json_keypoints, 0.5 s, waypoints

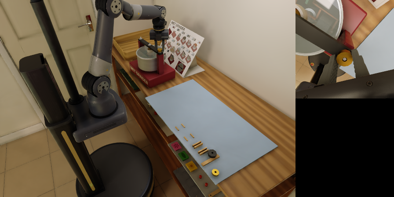R 515 155 255, 0 0 -100, 82 -57 0, 30. Base. Camera -44 -858 841, 31 70 -65, 89 -46 -7
{"arm": {"points": [514.9, 155.1, 374.6, 494.8, 169.3, 254.6, 535.4, 140.9, 254.6]}, "base": [0.0, 0.0, 0.000]}

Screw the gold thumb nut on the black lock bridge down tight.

{"arm": {"points": [515.3, 155.2, 375.0, 508.3, 162.5, 255.0, 522.2, 147.5, 255.0]}}
